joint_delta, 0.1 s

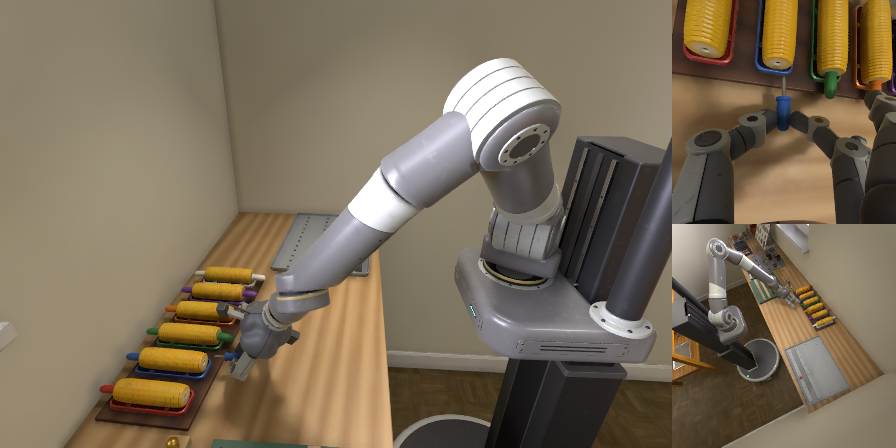R joints -57 46 -42 119 -12 2 131, 642 104 63, 54 -24 -80, -5 -97 25, 11, tips 0 -19 175, 30 95 176, 0 15 178, -30 94 177. Torso joints 810. Base. Camera 413 692 660, 4 -90 -43, -100 -4 1

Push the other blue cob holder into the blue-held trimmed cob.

R499529504484519487514489t500509497i500500500m500486494r500501499 B500500500
